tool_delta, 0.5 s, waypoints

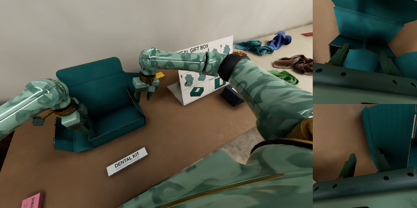R -67 423 365, -21 97 -9, -87 -23 -44, 45. L -316 440 228, 1 100 1, -45 -1 89, 73. Base. Head -25 52. Camera 526, 0 79 62, 100 0 0

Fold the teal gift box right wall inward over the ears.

R499545524523484499501 L501500509502500500501 B500500500 E501500
